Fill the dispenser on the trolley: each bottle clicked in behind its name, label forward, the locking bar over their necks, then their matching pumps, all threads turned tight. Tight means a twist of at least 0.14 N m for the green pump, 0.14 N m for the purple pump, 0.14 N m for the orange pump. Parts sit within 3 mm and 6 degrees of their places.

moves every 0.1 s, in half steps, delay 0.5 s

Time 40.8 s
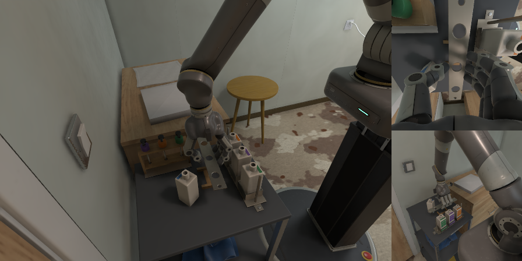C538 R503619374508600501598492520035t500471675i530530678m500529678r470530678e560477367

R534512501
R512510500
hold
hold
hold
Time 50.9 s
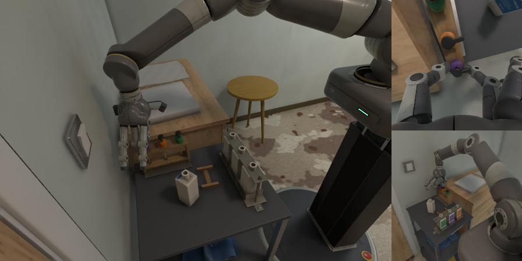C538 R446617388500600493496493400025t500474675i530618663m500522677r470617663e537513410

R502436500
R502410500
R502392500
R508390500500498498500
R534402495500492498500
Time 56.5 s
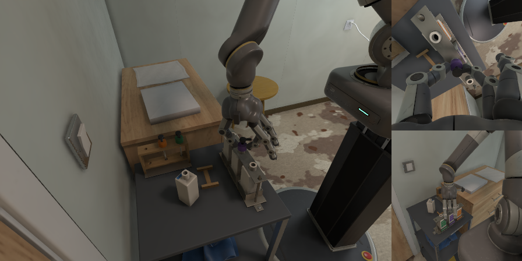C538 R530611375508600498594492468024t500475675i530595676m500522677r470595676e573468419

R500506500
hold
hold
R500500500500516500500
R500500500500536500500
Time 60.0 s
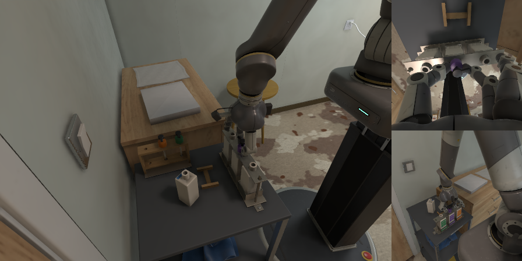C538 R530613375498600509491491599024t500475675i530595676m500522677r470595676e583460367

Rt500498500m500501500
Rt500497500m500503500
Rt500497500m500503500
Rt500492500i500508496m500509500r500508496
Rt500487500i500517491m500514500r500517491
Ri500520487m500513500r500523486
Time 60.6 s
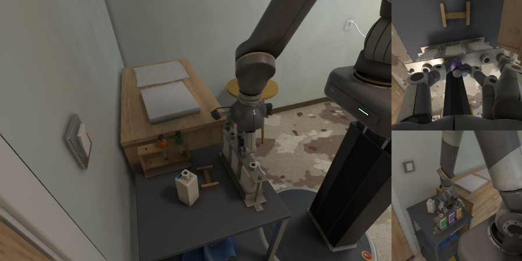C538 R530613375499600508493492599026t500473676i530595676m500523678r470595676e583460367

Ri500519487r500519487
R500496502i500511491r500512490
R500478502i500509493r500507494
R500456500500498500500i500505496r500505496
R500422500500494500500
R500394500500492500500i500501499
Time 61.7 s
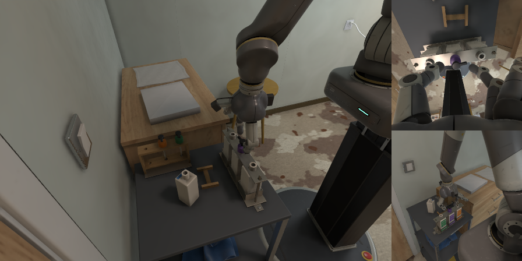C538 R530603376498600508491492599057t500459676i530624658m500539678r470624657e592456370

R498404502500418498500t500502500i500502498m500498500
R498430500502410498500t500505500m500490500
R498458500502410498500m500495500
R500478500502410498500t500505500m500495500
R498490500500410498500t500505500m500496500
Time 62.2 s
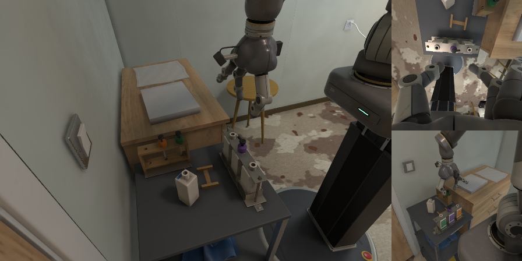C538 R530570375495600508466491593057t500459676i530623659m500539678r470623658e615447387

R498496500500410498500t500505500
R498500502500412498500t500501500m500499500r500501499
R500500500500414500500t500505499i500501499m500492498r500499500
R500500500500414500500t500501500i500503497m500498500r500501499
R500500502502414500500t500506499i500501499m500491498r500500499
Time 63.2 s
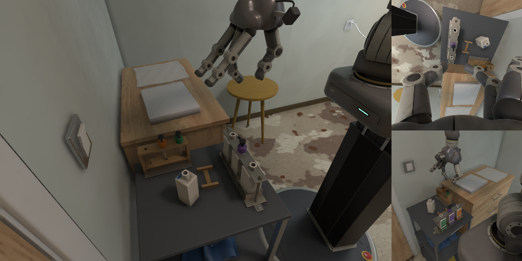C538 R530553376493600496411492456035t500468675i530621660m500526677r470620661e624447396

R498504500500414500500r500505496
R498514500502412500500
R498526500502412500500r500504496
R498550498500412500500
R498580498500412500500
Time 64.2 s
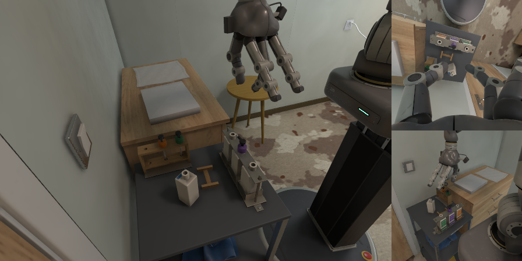C538 R530559376504600494553493415038t500468676i530625657m500530678r470624658e615447388

R500576500498490502500e446518507
R500590500500492502500e432524510
R500594500500494502500t500507500m500494500e428530508
R500574500t500506500m500496500e444526511
R502544500t500505498i500498502m500493498r500498502e466516515
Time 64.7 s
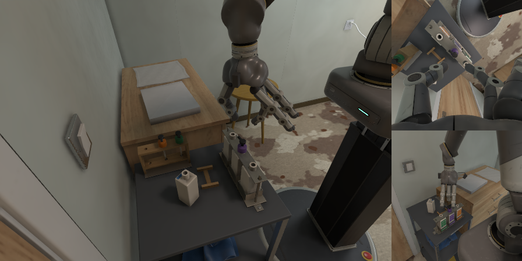C538 R529588376507600497587492452039t500468676i530625657m500530678r470625657e598453374

R502518500498500502500t500505500i500500499m500496500r500500501
Rt500505500m500496501
Rt500501500m500499500
Rt500506498i500499500m500491497r500497503
Rt500510496i500497502m500483493r500494505
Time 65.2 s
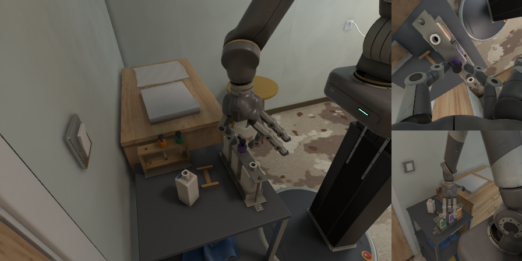C538 R529611376507600498591492458031t500472676i530625657m500526678r470625657e580460375

Rt500512495i500495504m500481492r500491508
R500500500500506500500t500514495i500495504m500480493
R500500500500520500500i500497502m500481493r500492506e500498510
R500500500500540500500t500513496i500497502r500493505e500498520
R500500502500564500500r500496503
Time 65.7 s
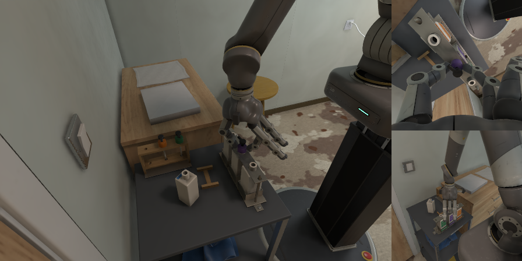C538 R529613376506600497591493458026t500474676i530619662m500523678r470623658e579461377

R502500502500582500500i500496502
R502500500500596500500
R502500500500604500500i500496502
R502500500500606500500i500495503
R502500500500608500500i500494503r500499500
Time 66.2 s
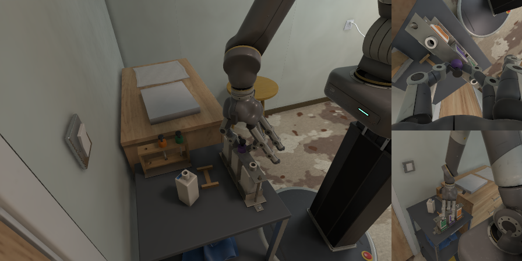C538 R529613376506600496583493444023t500476675i530610669m500522677r470609669e579460379

R502500500500608500500e513500462
R502500500500608500500
R502500500500606500500i500496502r500496502
R502500500500606500500i500496502r500494504
R502500500500606500500e517512442
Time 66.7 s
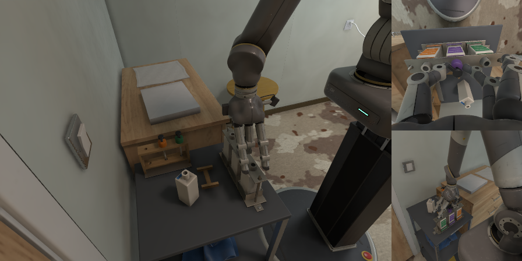C538 R530613376500600493506493400023t500476675i530604672m500522677r470608670e581460375

R500500498500606500500
R500500498502608500500i500498500r500499500
R500500500500608500500m500480493r500501499
R500502500500608500500e516536420
R500502500500606500500r500498501
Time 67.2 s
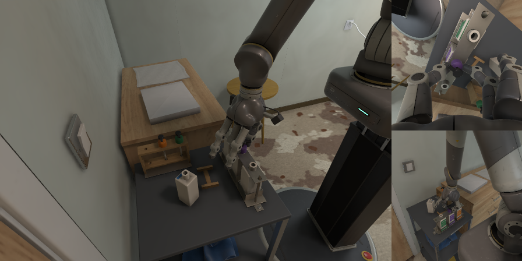C538 R530613376494600496417493444023t500476675i530597675m500523677r470604672e585460364

R500500500502604500500
R500500500500602500500
R500502500500578500500
R500500500500550500500e503534462
R500500502500526500500
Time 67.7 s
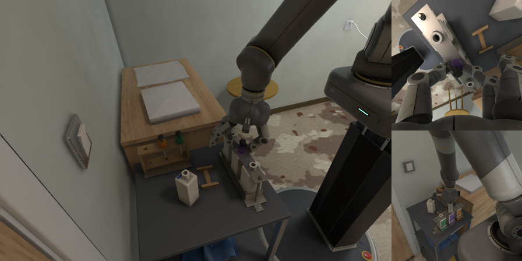C538 R530613375494600503410493543023t500476675i530594676m500523677r470602673e589467344

hold
hold
hold
hold
Rt500507498m500489497
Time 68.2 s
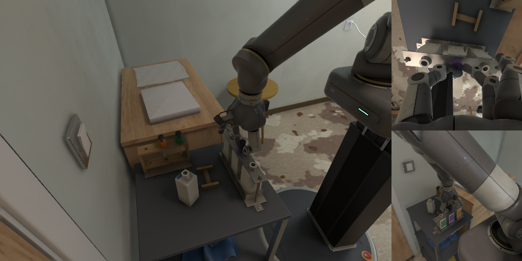C538 R530613375498600506468493595023t500476676i530594676m500522677r470599675e592479328

R502498500t500501500m500499500
Rt500499500m500501500
R500496500t500497500m500502500
R500478502500496500500t500496499m500503499
R500458500500484500500t500494500i500507497m500505500r500506497
R502450500500452500500i500518490m500504500r500514491
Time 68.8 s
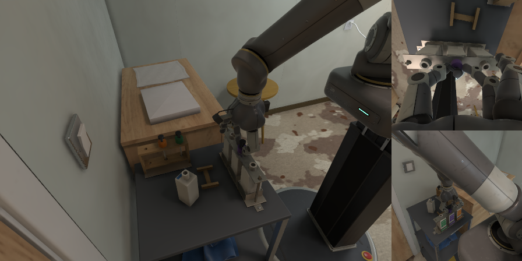C538 R530613375498600507472493596024t500476676i530594676m500522677r470599675e592480327

R500456502500418500500i500520489r500519487
R500474502500400498500i500516490r500516488
R500490502500392498500i500512491m500501500r500512491
R498498500500390500500i500510492r500507494e492460580
R500500502500388500500i500508494r500504496
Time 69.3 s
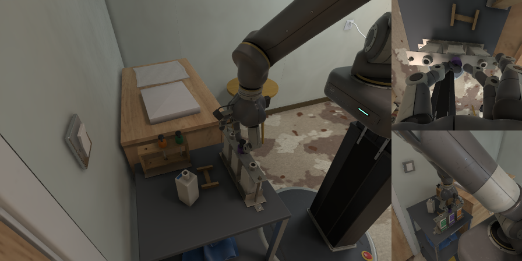C538 R530608375498600506466493594032t500471676i530595676m500526678r470600674e595476329

R502500502500390500500
R498498502500394500500r500503497
R498500502500396500500r500503497e487488548
R500500500500398500500r500503497
R500500500500400500500
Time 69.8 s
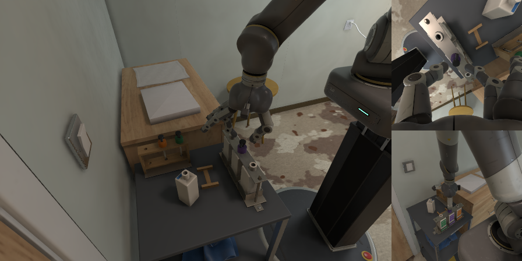C538 R530602375493600502405493529038t500468676i530620661m500529678r470623658e597461351

R498500502498400500500r500503497
R498500502498398498500r500503497
R498500502500396500500e484502518
R500512500500400500500r500505496
R500536500500406500500
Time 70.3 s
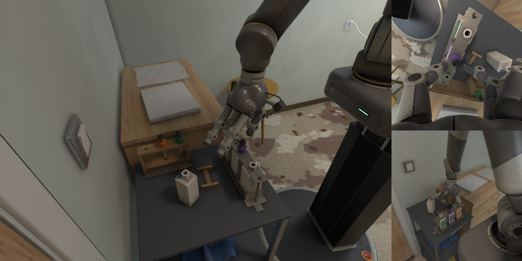C538 R530602375494600496426493433038t500468676i530624657m500529678r470618662e594456367

R498550500500428500500t500508500m500493500r500509492
R498548500500462500500t500501500m500499500
R500534500500486500500t500506498i500499501m500492498r500503498
R502516500t500505500i500500499m500496500r500503497
Rr500503497
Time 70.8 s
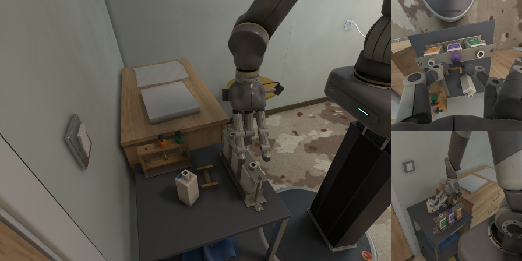C538 R530603376501600493514493401038t500468676i530624657m500529678r470616664e589456374

Rt500499501m500501501
Rt500503499i500502498m500493498r500499501
Rt500508497i500499501m500485495r500493506
Rt500512495i500496504m500480492
R500500502500508500500i500493505m500482493r500492506
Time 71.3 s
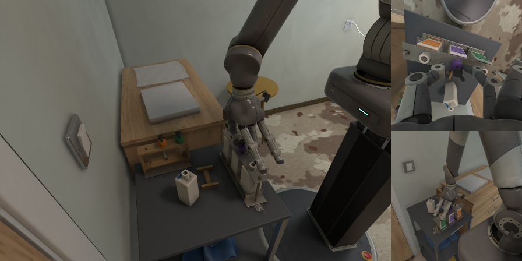C538 R529613376504600494549493413027t500474675i530624658m500524677r470622659e579461375

R500500502500522500500t500513496i500493505m500480493r500492506
R502500502500546500500i500492505r500492506
R502500502500574500500i500492505r500492505e509500478
R502500500500592500500i500492505r500492505
R502500500500602500500i500492505r500492505
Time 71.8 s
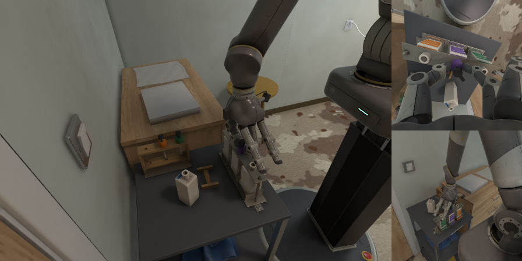C538 R529613376503600494548493413024t500475675i530618663m500523677r470619662e579461375

R502500500500604500500i500493504r500492505
R502500500500604500500i500496502r500492504e515504456
R504500500502604500500
R504502500502604500500i500498501
R502502500500602500500i500498501r500496501
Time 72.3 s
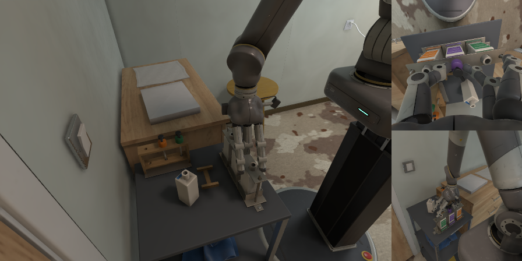C538 R530613376500600493497493400024t500476675i530606671m500523677r470607670e581461371

R502500498500602500500e518522434
R502500498502604500500
R502502498502604500500
R502502498500604500500e516542422
R500500498500602500500
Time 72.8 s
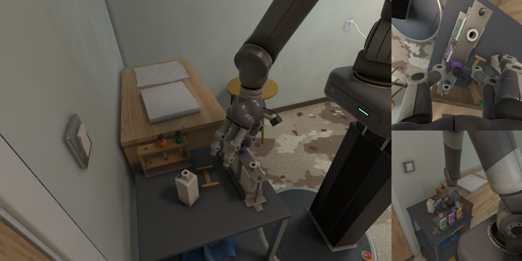C538 R530613376494600497414493449024t500476675i530599675m500523678r470598675e585462359

R500502498500602500500
R500502500500604500500e510560428
R500500500500600500500
R500502500500594500500
R500502500500584500500
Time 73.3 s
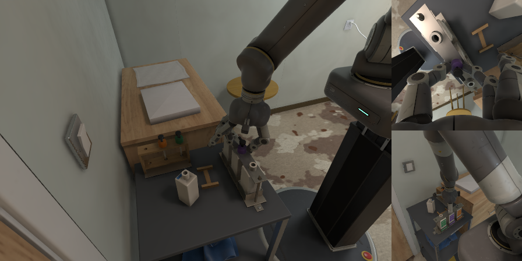C538 R530613375494600503411493545024t500476675i530598675m500523678r470594676e590470339

R500500500500568500500
R500502500500556500500e497540474
R500502500500552500500
R500500500500548500500
R500500500500540500500
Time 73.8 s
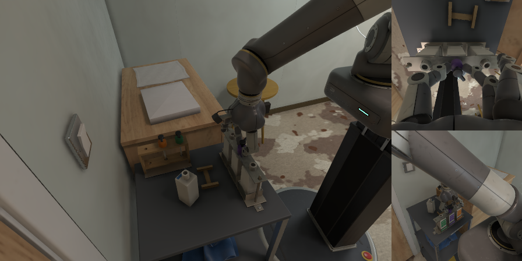C538 R530614375499600507486493599024t500476675i530598675m500523678r470594676e593486321

R498502500500528500500
R500500500500514500500
hold
hold
Rt500507498i500499500m500489496
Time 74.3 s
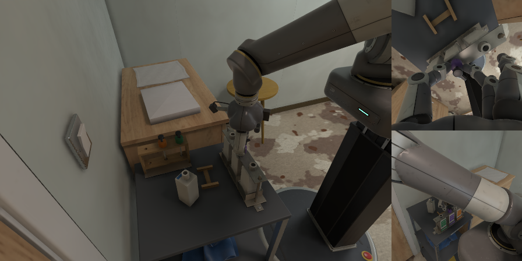C538 R530614375503600507541493591023t500476675i530598675m500522678r470594676e593496314

Rt500501500i500499500m500499500
R500498500t500499500i500501500m500501500
Rt500497500i500501500m500502500
Rt500496500m500503500
Rt500494500i500506497m500505500r500507497
Ri500514491r500515492
Ri500519487r500521488
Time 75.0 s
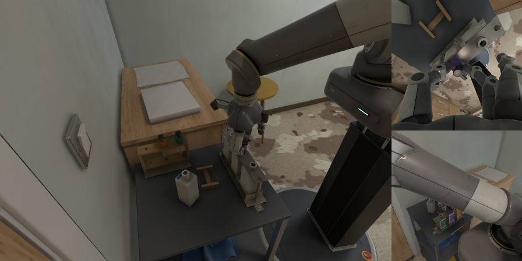C538 R530614375504600506552493585024t500476676i530597676m500523678r470594676e592498313

R500498502i500518487r500519488
R500484502i500513490r500516489
R498468500t500498500i500508494m500502500
R494448500500496500500i500505496r500506495
R482438504500488498500t500498500
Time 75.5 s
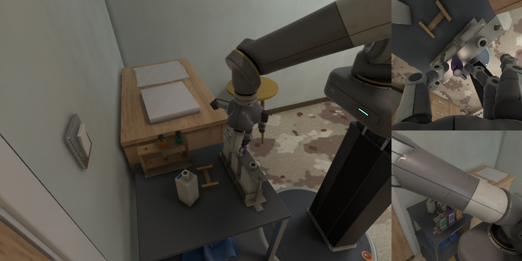C538 R530613375504600506552493585036t500469676i530607671m500529678r470603672e592498313

R454448511500466498500
R424468520500444498500r500501499
R401486524500428500500e431480554
R387496527498418500500e419488560
R385500527498414500500
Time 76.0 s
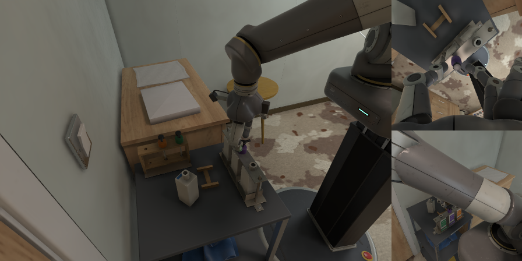C538 R529605375503600506550493586041t500467676i530625657m500531678r470623658e595493315

R383500529500414502500
R383500529500414502500
R385500529498416502500
R387500529498418502500e430518572
R395502526498422504500e436526566
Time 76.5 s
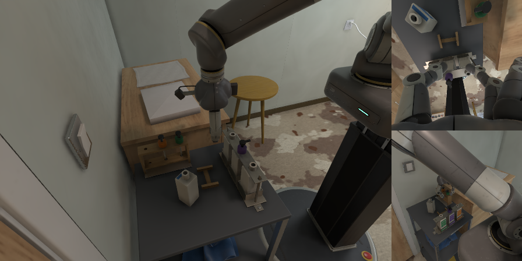C538 R504599381501600507490493599042t500466676i530624658m500531678r470624657e582486328

R416510520500438504500
R438516513500456504500
R468524507498476502500
R490526502
R500518498500500502500
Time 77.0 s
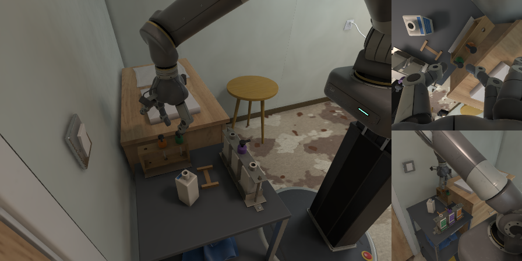C538 R473598389496600505421494561042t500466676i530624658m500531678r470624657e560488348

hold
hold
hold
hold
R502514500500496500500
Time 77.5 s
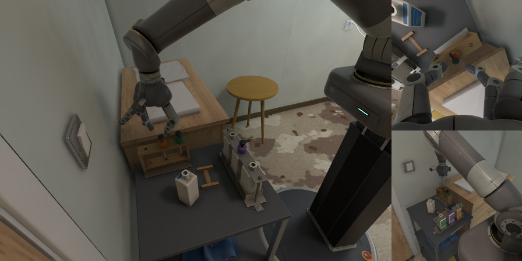C538 R461603392494600503407494537042t500466676i530624658m500531678r470624657e550495358

R502528498500492500500
R500544500
R500552500t500505500m500496500
R500548500t500512500m500488500
R500532500t500512500m500488500
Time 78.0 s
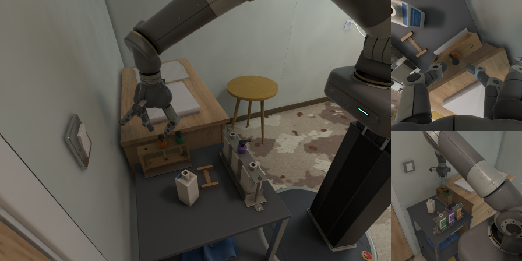C538 R461604391493600503407493537042t500466676i530624658m500531678r470624657e550495357

R502514502t500503499m500497499
R502504500t500504498i500498501m500494497r500496504
Rt500507497i500494505m500489495r500493506
Ri500491507m500488496r500493506
Ri500492506m500489497r500492506
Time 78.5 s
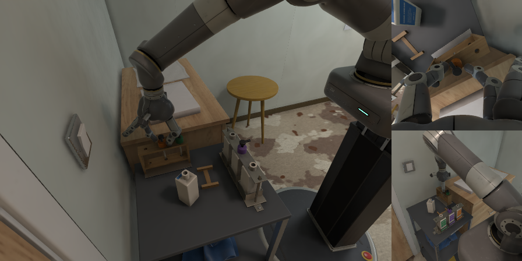C538 R461616391494600503406493534029t500472676i530624658m500525678r470624657e547500358

Ri500495504r500492506
R500498500i500498501r500492506
R500484500r500492505
R500464500r500492505
R500430500i500496503r500493504
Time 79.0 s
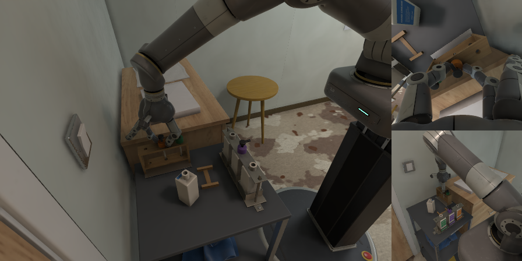C538 R462617391493600503406493534025t500475675i530613667m500523677r470618663e547500358

R500402500i500494504r500492504e526458501
R504384500498498500500i500495503e532450503
R514382502500496498500i500501499r500494503
R542396503500488498500i500501499r500494503
R574418504500478498500i500499500
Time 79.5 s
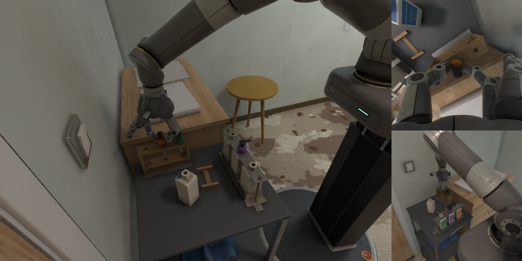C538 R462611391493600503406493534025t500475675i530608670m500523677r470606671e548498358

R600442504500470498500
R616466505500464498500i500496502
R622484507500462498500i500495502e597424524
R624494507502464498500e595434530
R626504505502464498500i500496502e593440542
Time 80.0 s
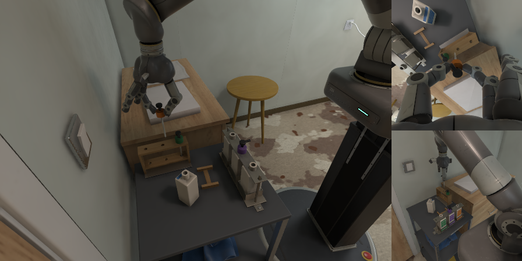C538 R468582391493600502404493527025t500475675i530605672m500523677r470597676e559483359

R622512505500464496500i500496502e589448550
R614524505500466496500e573462550
R598534506500470498500
R562538503502480498500
R528534501502492498500
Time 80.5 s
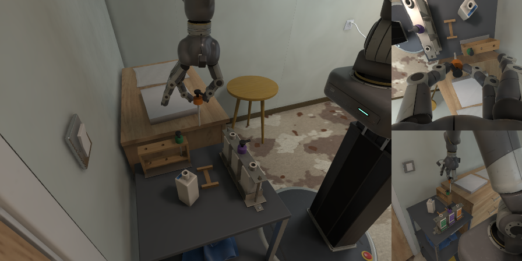C538 R500576393492600500401492494025t500475675i530598675m500523677r470595676e585460365

R508520500
R502506500500500498500
hold
hold
hold
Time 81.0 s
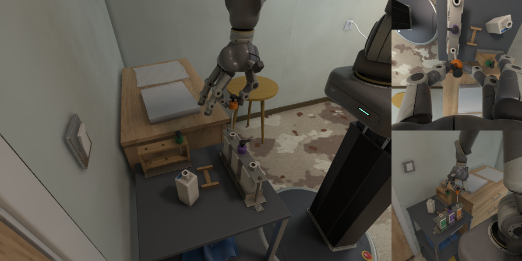C538 R524583394492600498405492469025t500475675i530595676m500523677r470595676e603451377

R500508498
R502518498502498500500
R502536500
R500550500
R500558500
